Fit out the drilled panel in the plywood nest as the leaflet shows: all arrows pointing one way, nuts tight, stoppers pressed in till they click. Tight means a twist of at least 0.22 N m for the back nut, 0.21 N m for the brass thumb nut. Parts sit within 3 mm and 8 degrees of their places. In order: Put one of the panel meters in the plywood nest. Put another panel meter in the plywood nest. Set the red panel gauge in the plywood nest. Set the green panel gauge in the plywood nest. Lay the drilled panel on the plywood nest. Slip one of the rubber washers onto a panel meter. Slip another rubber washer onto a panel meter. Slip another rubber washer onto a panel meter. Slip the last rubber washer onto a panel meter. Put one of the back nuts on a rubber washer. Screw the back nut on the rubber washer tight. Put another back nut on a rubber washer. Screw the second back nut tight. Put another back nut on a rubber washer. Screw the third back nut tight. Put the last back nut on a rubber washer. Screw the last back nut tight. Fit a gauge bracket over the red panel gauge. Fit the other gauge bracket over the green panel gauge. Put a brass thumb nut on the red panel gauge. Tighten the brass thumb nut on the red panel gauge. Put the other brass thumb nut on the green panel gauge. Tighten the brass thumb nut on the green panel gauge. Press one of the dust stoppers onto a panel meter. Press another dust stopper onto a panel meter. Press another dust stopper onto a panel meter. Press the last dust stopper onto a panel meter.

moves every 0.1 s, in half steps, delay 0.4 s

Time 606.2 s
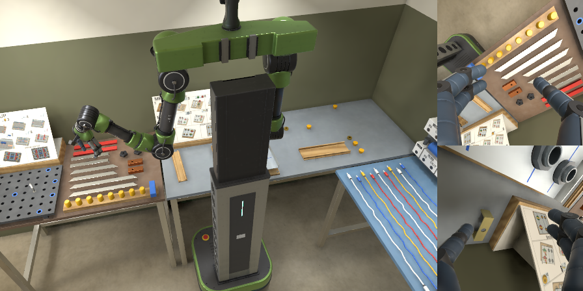C542 R530822654450586492443460428101t500440645i512559647m488559647e561760561 L349761527500600500412500547064t500541645i512460646m488460646e431757531

R454526554526434467500
R464516537519452476500
R478510522513470486500
hold
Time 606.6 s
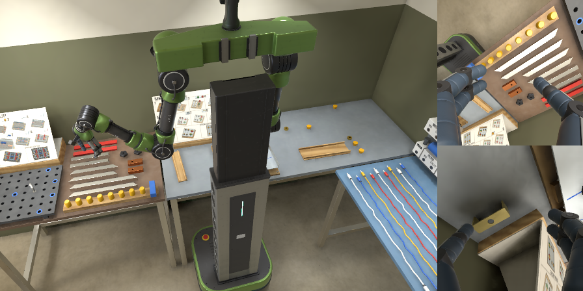C542 R525828667481598490483487402101t500440645i512559647m488559647e557759573 L349761528500600500412500547064t500541645i512460646m488460646e431757531

hold
hold
R501498498
hold
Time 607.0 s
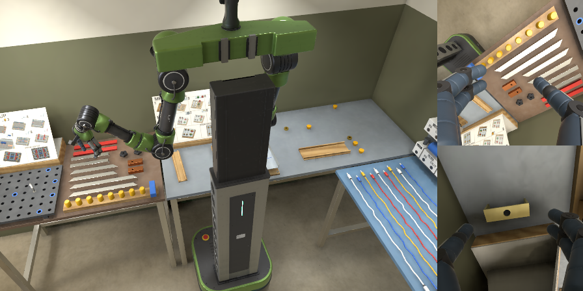C542 R519832675499600498513499401101t500440645i512559647m488559647e553758580 L348761527500600500412500547064t500541645i512460646m488460646e431757531

R501504498t500501500
R503520499t500510501i500494501m500494501
R504540500501498498500t500503500i500497500m500497500
R504562500t500510501i500492501m500492501
R504574500t500498500i500500499m500500499
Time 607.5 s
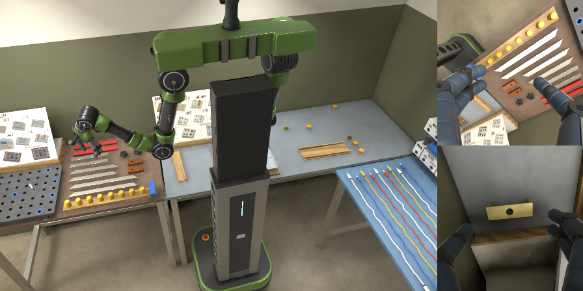C542 R518832675499600500515500401101t500440645i512559647m488559647e553758580 L349761527500600500412500547064t500541645i512460646m488460646e431757531

R504566498500498500500
R504550498
Ri500502500
hold
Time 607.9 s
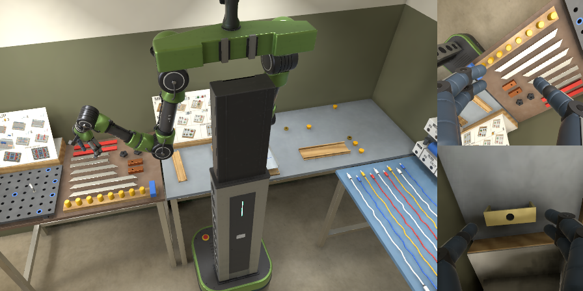C542 R518839675500600500516500401088t500448646i512553647m488553647e553758581 L349761527500600500412500547064t500541645i512460646m488460646e431757531

hold
hold
R501500498
Rt500501500i500498500m500497500
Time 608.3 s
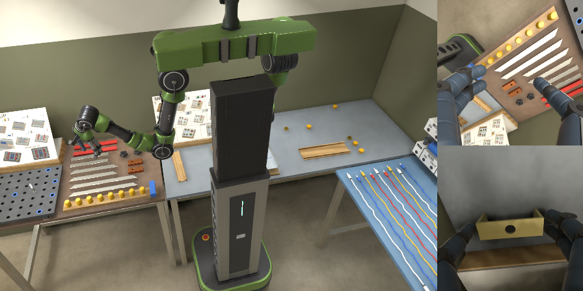C542 R518847675500600500517500401094t500444646i512556646m488556646e551757584 L349761527500600500412500547064t500541645i512460646m488460646e431757531

Rt500509500i500490500m500494500
Ri500490500
Rt500504499i500495500m500494500
Rm500498500
Rt500515499i500487500m500488500
Rt500530496i500477498m500478499
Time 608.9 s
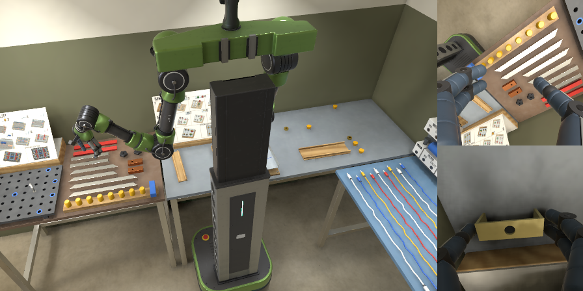C542 R518847675500600500517500401090t500446646i512553647m488553646e551757585 L349761527500600500412500547064t500541645i512460646m488460646e431757531

R503488499t500532495i500474497m500476498
R503472499t500529496i500475497
R509440489500506500500t500523498i500480499m500481499
R515410474500514500500t500518499i500484499m500484500
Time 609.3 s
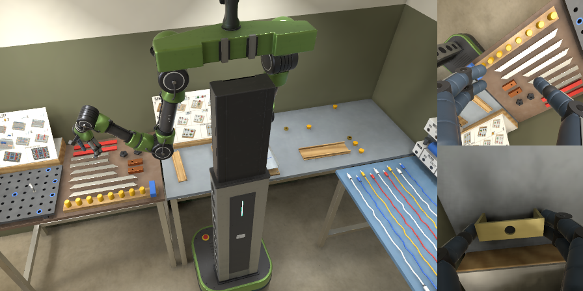C542 R518847675500600500517500401080t500451645i512548647m488548646e551757585 L349761527500600500412500547064t500541645i512460646m488460646e431757531

R523382453500524500500t500515500i500486500m500487500
R533368431500536500500t500513500i500488500m500489500
R544368410500548500500
R552378391500558500500t500515499i500487499m500488499
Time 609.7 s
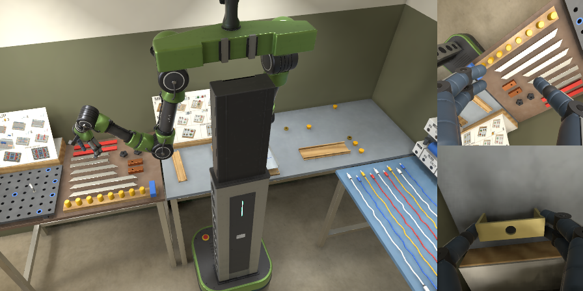C542 R518844675500600500516500401078t500453645i512548647m488548646e552757583 L349761527500600500412500547064t500541645i512460646m488460646e431757531

R561408371497568501500t500516499i500486499m500487499
R570442358497578501500
R574472346497584501500m500488500
R576488343498588499500t500515500i500487500m500489500
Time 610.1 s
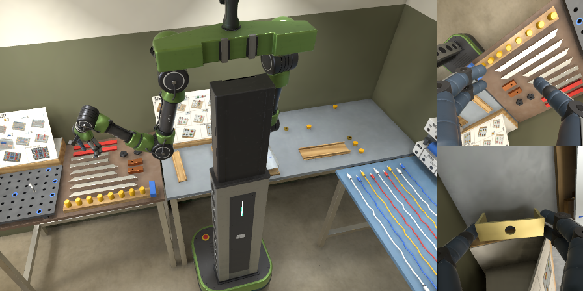C542 R523824666500600500500500400079t500452645i512548647m488548647e557760570 L349761527500600500412500547064t500541645i512460646m488460646e431757531

R577498341498588499500
R577502341499588497500
R579514342498586499500t500516499i500486499m500488500
R577528346498586499500t500518499i500485499m500486500
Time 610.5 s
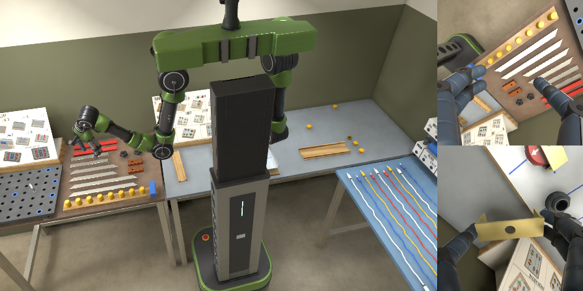C542 R532813645499600500461500408078t500452645i512547647m488548646e566759552 L349761527500600500412500547064t500541645i512460646m488460646e431757531

R572540357498580499500
R563546372498570499500
R548544403498552499500
R533542436498534499500
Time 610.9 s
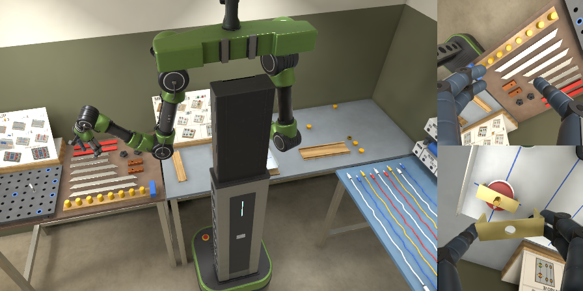C542 R544813620499600500423499436078t500452645i512548647m488548646e577755536 L349761527500600500412500547064t500541645i512460646m488460646e431757531

R517530466498520499500
hold
hold
R503502499498500499500
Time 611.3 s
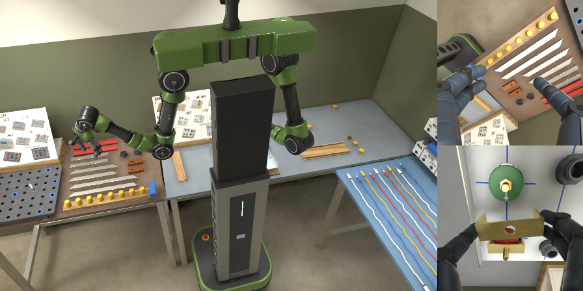C542 R554819599499600501404499471078t500452645i512547647m488548647e587748525 L349761527500600500412500547064t500541645i512460646m488460646e431757531

hold
hold
hold
hold
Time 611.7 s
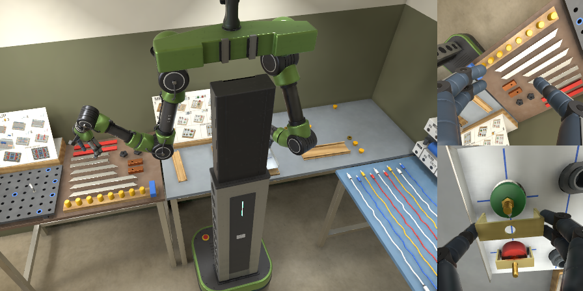C542 R556823595499600500402499479078t500452645i512547647m488548647e589747524 L349761527500600500412500547064t500541645i512460646m488460646e431757531

hold
R502502501
hold
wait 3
R502500497
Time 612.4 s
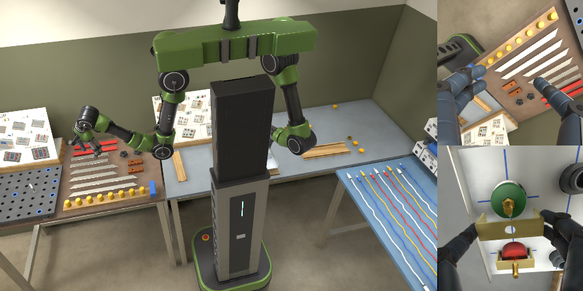C542 R556823595500600499402500479078t500452645i512547647m488548647e588747524 L349761527500600500412500547064t500541645i512460646m488460646e431757531

R504500493
R503502490
R504502489
R505504487
R505502487502502501500
R505502487
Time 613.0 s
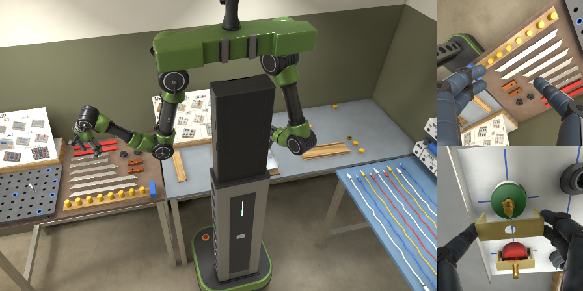C542 R556823595500600499402500479078t500452645i512547647m488548647e589747524 L349761527500600500412500547064t500541645i512460646m488460646e431757531

R505502487
R505504487
R505504487
R503506490
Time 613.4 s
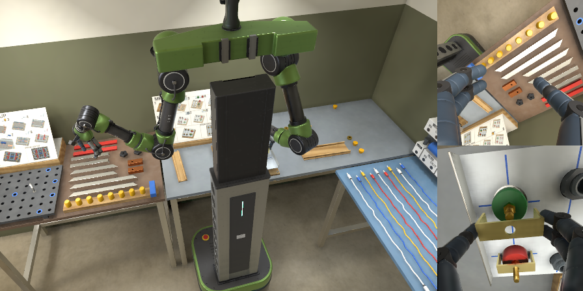C542 R557824593500600500402500479078t500452645i512547647m488548647e590746523 L349761527500600500412500547064t500541645i512460646m488460646e431757531

R501508494
R501512498
R501514498
R503514499
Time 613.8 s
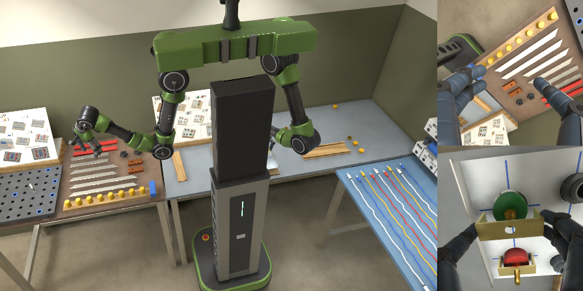C542 R557824591499600500402500480078t500452645i512547647m488548647e592745522 L349761527500600500412500547064t500541645i512460646m488460646e431757531

R501514498
R502514501
R500514500
R502514501
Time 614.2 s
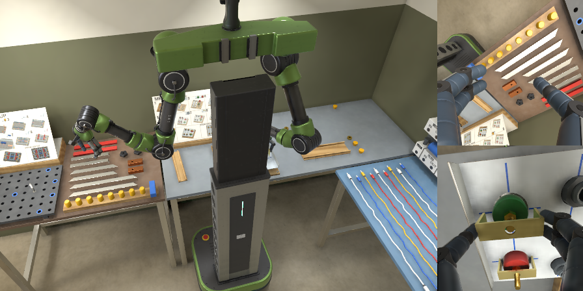C542 R557826590499600500402500479078t500452645i512547647m488548647e593745523 L349761527500600500412500547064t500541645i512460646m488460646e431757531

R500514500
R502514501
R503514499
R503514499
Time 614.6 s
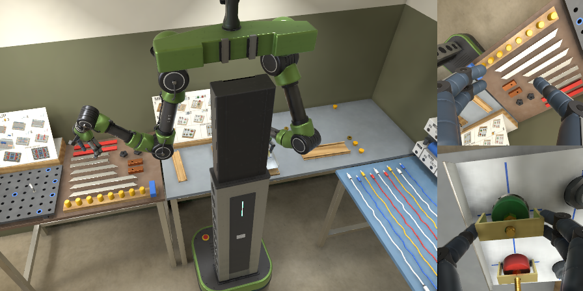C542 R557828590500600500402500480078t500452645i512547647m488548647e593745523 L349761527500600500412500547064t500541645i512460646m488460646e431757531

R501514498
R500514500
R500514500
hold
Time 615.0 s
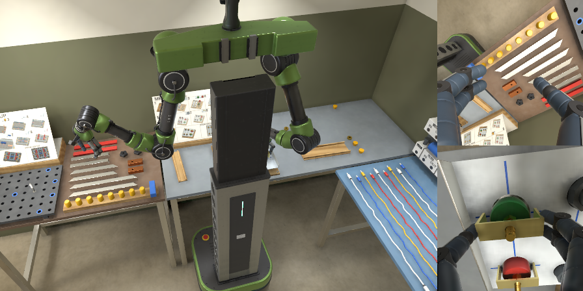C542 R557831590499600500402500480078t500452645i512547647m488548647e592746524 L349761527500600500412500547064t500541645i512460646m488460646e431757531

R502506501
R502500501
hold
hold
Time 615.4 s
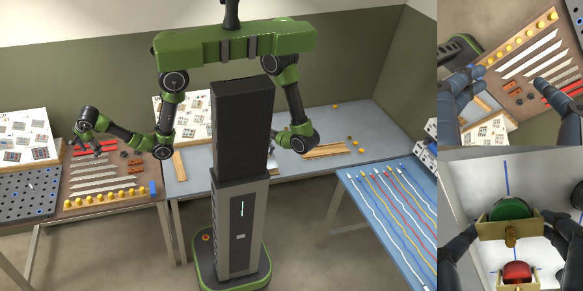C542 R557833590500600500402500480078t500452645i512547647m488548647e592746524 L349761527500600500412500547064t500541645i512460646m488460646e431757531

hold
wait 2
Rt500512500i500490500m500491500
Rt500503500i500498500m500498500
Rt500499500i500501500m500501500
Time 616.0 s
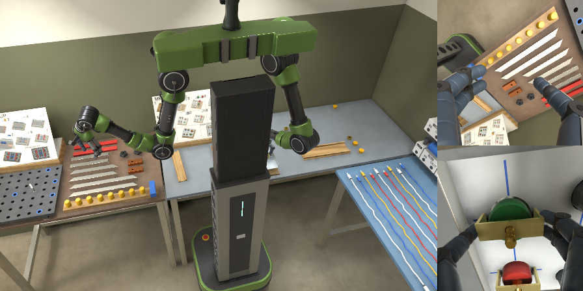C542 R557833590499600500402499480080t500451645i512548647m488548647e592746524 L349761527500600500412500547064t500541645i512460646m488460646e431757531

Rt500498500i500502500m500502500
Rt500497500i500503500m500503500
Rt500495500i500505500m500505500
Rt500490500i500509500m500509500
Rt500492500
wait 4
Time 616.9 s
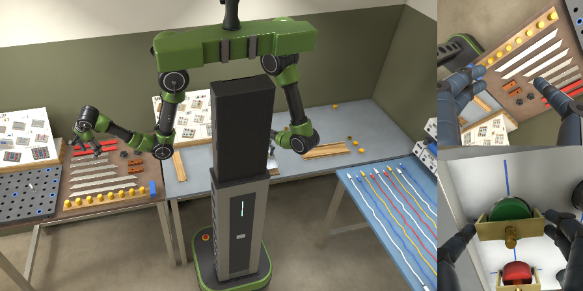C542 R557833590499600500402500480096t500443646i512556647m488556647e592746524 L349761527500600500412500547064t500541645i512460646m488460646e431757531

R501496498
R501486498
R502472501
R499450506500498500500
R493438524500490500500
R481448561500474500500
R467468599500458500500
